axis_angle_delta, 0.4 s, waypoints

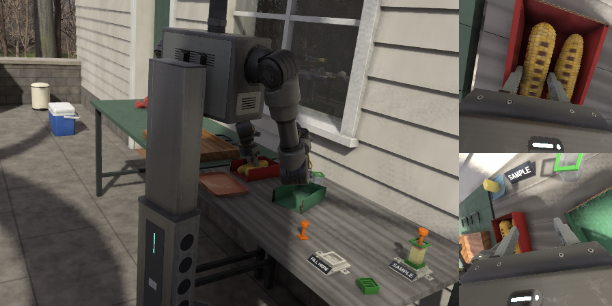R 546 -45 128, 53 28 -80, -18 -88 -44, 72. L 552 169 40, 36 -10 -93, -20 -98 3, 51. Base. Camera -972 -1021 724, 71 63 -31, 68 -72 9

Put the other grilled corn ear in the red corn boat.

right position: 0.0 0.0 0.0; rotation: -0.54 0.78 0.30 0.4
left position: 0.2 -0.3 3.6; rotation: -0.98 0.18 0.00 11.0; gripper: 5.2
base: 0.0 0.0 0.0
